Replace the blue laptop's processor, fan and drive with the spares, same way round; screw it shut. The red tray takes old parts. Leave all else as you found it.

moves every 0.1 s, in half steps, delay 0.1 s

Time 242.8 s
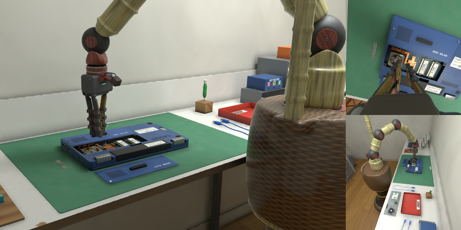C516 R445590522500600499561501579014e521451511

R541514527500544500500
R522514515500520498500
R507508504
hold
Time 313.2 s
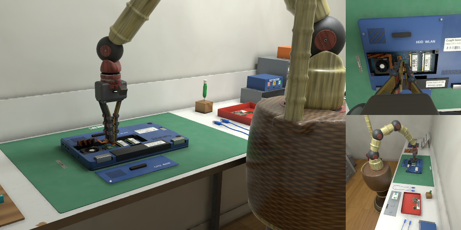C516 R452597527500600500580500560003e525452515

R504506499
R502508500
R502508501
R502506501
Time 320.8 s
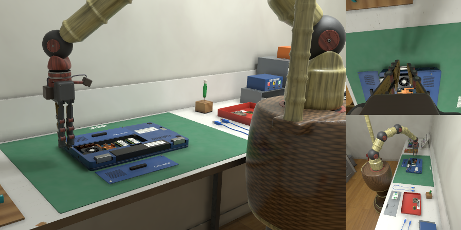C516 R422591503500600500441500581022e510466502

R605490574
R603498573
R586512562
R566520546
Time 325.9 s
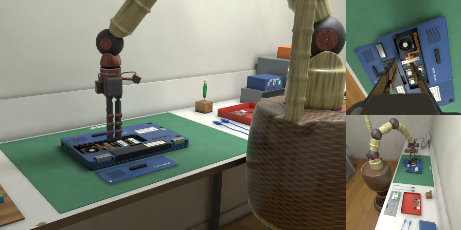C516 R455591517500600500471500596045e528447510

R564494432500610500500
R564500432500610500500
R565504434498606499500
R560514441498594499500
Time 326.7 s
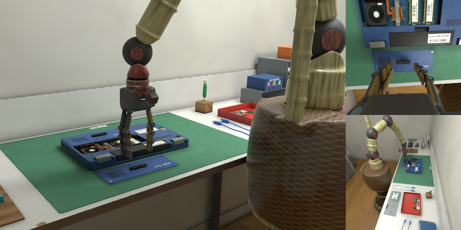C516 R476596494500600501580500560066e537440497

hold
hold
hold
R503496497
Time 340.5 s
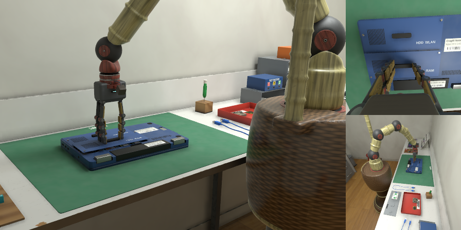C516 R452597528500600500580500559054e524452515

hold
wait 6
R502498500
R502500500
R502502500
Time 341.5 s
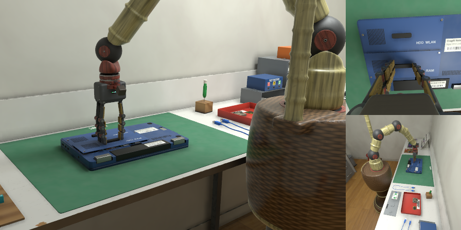C516 R452597528500600500580500559054e524453515

R502504500
R504506499
R506508499
R508512498
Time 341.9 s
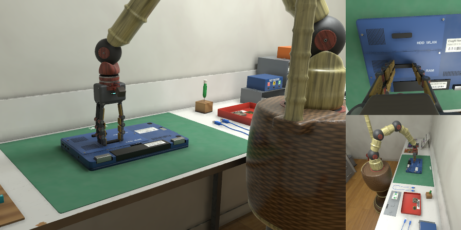C516 R451598528500600500580500560054e523453515

R510518498
R510524498
R512528497500500500500
R512528497
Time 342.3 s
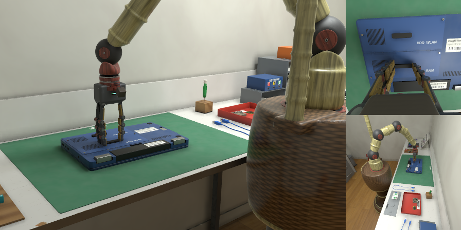C516 R451599528500600500580500559054e523454515

hold
R508518498
R506508499
R504502499
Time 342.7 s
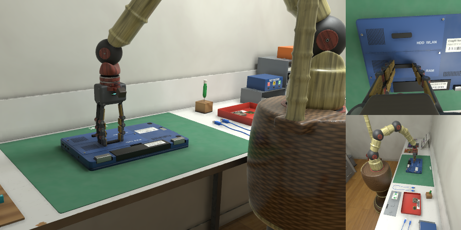C516 R452599528500600501580500560054e523454515

R504498499
hold
hold
hold
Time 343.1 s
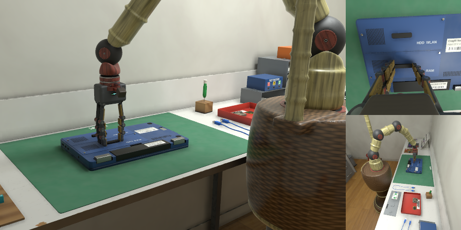C516 R452599528500600500580500560054e523453515

hold
hold
R504498499500500500510
R504498499500500500509
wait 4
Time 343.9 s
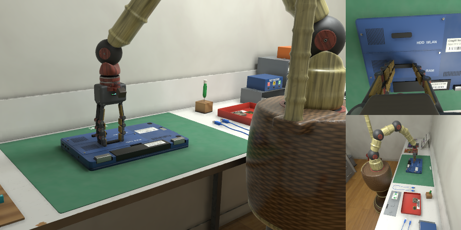C516 R452599528500600500580500560060e523453515

hold
hold
R502482500500500500503
R500470502
R493460512
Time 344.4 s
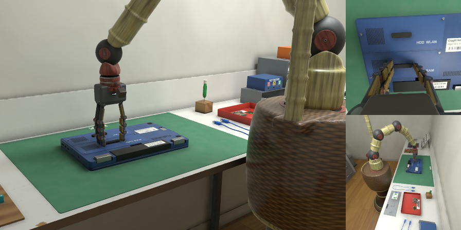C516 R452598528500600500580500560063e523453515

R484464526
R465474551
R452488569
R449500571
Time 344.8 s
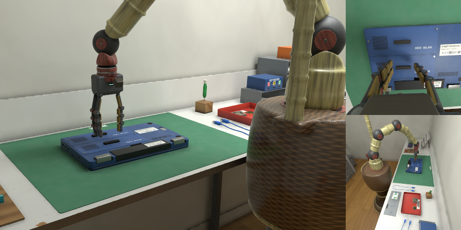C516 R448592533500600500580500560066e524452517

R460506559
R478510536
R490508517
R499506504
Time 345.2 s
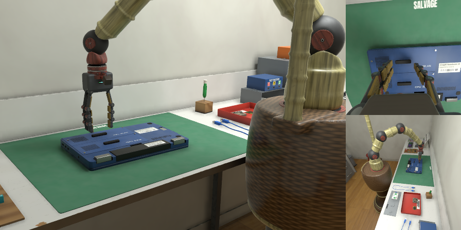C516 R438593545501600500580499559066e519459524

hold
hold
hold
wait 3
R502508500
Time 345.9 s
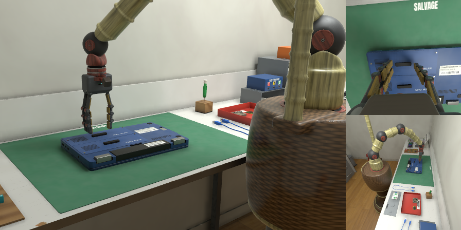C516 R438594546500600500580500560066e518460524

R502518501
R504522501
R504514499
hold
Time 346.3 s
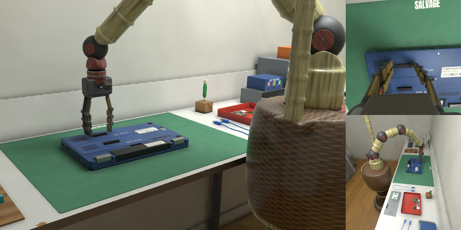C516 R438598546500600500580500560066e517462525

R504498499
hold
hold
R502496500500500500474
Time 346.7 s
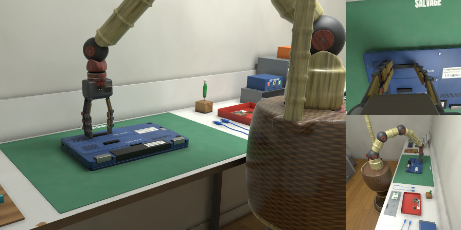C516 R438599546500600500580500560066e517463525

hold
hold
hold
hold
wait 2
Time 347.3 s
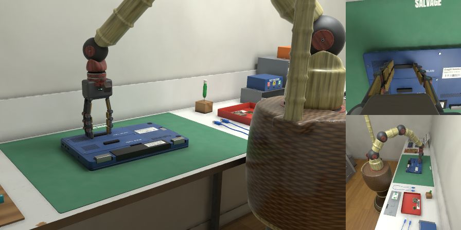C516 R438599546500600500580499560057e516463525

hold
hold
hold
hold
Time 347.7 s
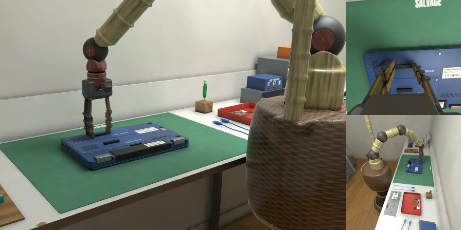C516 R438599546500600500580499560055e516463525

hold
hold
hold
R502494500
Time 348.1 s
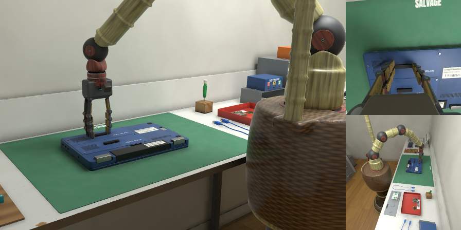C516 R438599546500600500580499560054e516463525

R502490500
R502484500
R502478500
R502474500
R506482499
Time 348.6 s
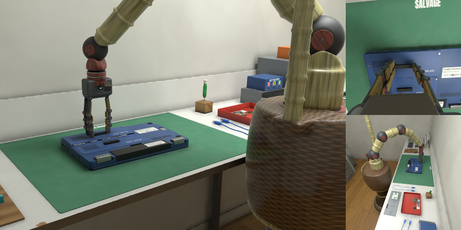C516 R438598546500600500580500560054e517461525

hold
R500492500
hold
hold
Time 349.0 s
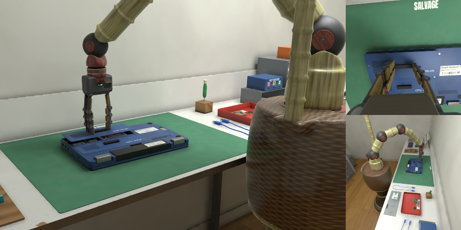C516 R438595546501600500580499560054e518461524

R505482503
R509466510
R522456540
R538462573
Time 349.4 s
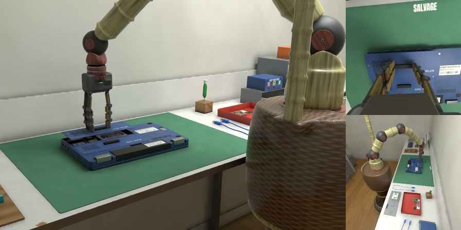C516 R438592547500600500580500560054e519459525

R549472604
R554484617
R557494622
R557498622
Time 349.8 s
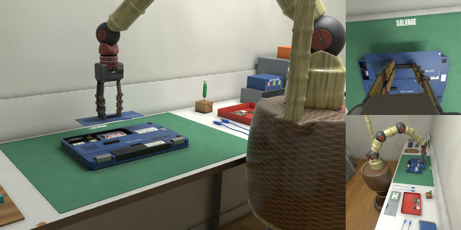C516 R445587563500600500580500560054e525455534

R554504619
R550512610
R540526583
R527540553
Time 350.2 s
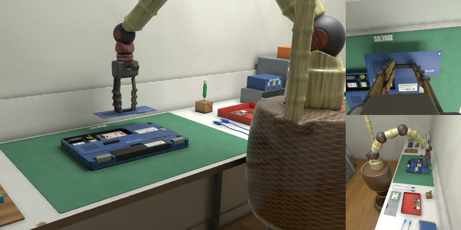C516 R457589591500600499580500560054e530457547

R514558524
R507568504
R504556499
R502534500
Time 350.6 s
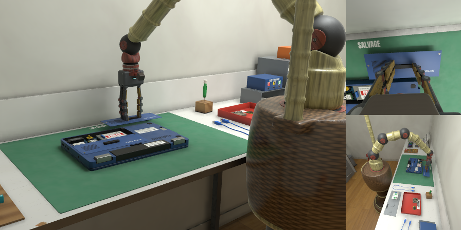C516 R461600599501600500580499560054e528465553

R504512499
hold
hold
hold
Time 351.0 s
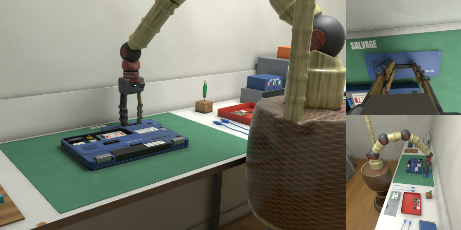C516 R461606599500600501580499560054e527467553

R502498500
hold
R502498500
hold
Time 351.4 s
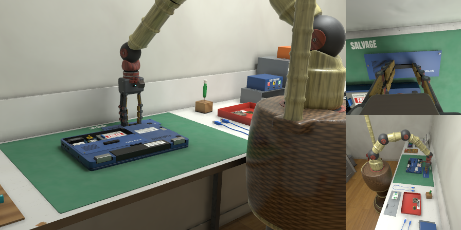C516 R461606599501600500580499560054e527468554

R501498498
hold
R502496500
hold
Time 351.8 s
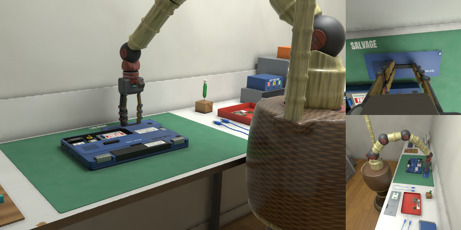C516 R460606598500600500580499560054e527468553

hold
R502496500500500500510
hold
hold
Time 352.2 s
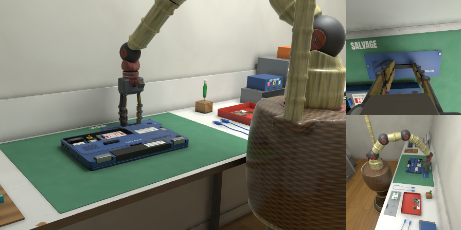C516 R460606599501600500580499560054e527468554

hold
hold
hold
hold
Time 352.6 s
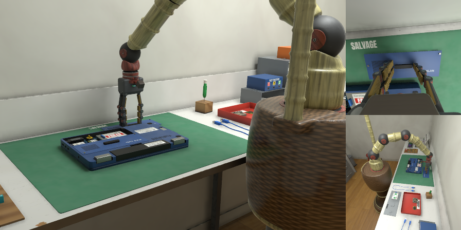C516 R460606598501600500580499560065e527468554

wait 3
R504496499
hold
hold
R504492499500500500460
R504482499500500500460
R502466500500500502460
R502446500
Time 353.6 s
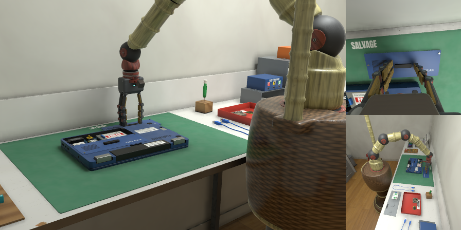C516 R461605598501600500580499560064e527467553

R501432496500500500460
R492436473500500500465
R481452447
R468468417
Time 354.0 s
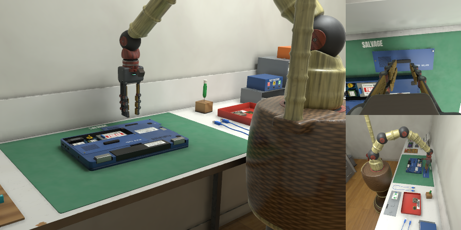C516 R460593597500600501580500560036e530459550

R458480399
R455488385
R454494383
R457500385498500500500
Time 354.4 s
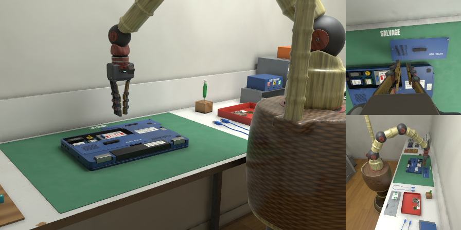C516 R452589577500600501580499560018e527455539

R461504392
R467510409
R474514430
R486518456
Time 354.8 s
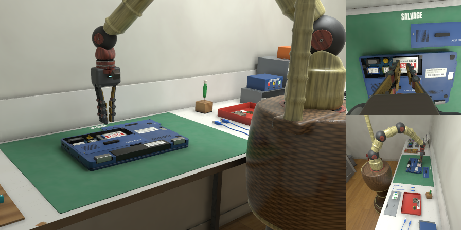C516 R443590554500600501580499560018e522456528

R495516479
R501508494
hold
hold
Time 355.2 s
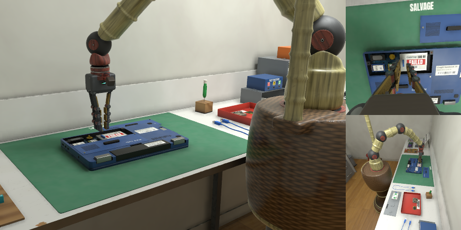C516 R440594548500600500580499560018e519459525

hold
hold
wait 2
R504506499
R504518499
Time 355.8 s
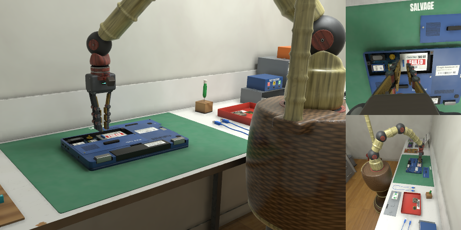C516 R440594548500600500580500560018e519459525

R503528497
R502528500
R502520500
R502510500
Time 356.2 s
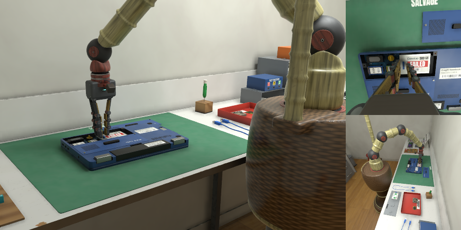C516 R440601548500600500580500560018e517462526

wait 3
R502496500500500500482
hold
hold
R504496501
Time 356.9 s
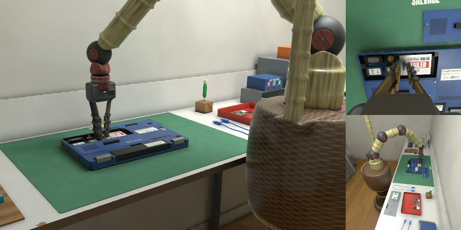C516 R440602548500600500580500560018e517463526

hold
hold
R502496500
hold
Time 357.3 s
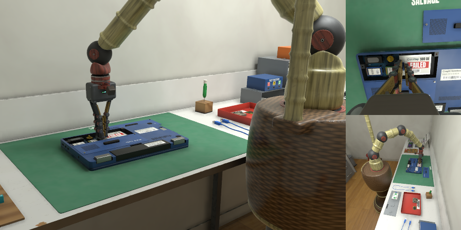C516 R440602548500600500580500560006e517463526

hold
hold
hold
hold
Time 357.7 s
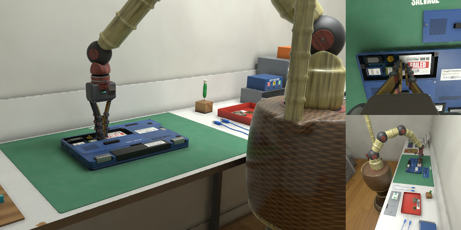C516 R440602548500600500580500560005e517463526

hold
hold
R502494500
R502490500
R502486500
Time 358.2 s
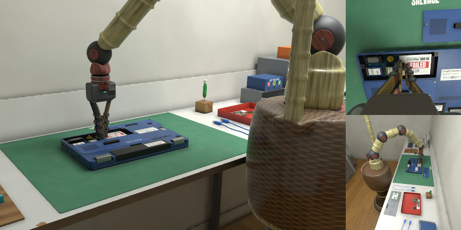C516 R440602548500600500580499560005e517463526

R502482500
R502476500
R504478499
R506490499
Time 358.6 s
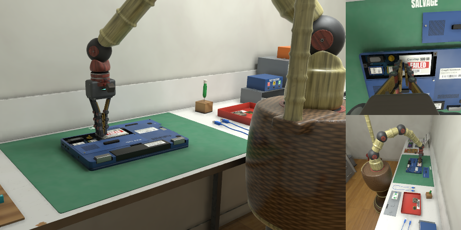C516 R440599548500600500580500560005e518462526

hold
hold
R502478500
R506456501
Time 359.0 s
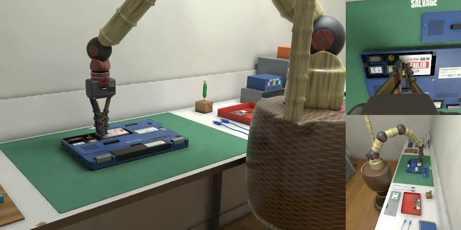C516 R440599548500600500580500560005e518461526

R519432510
R541424519
R570432537
R596450552500498498500
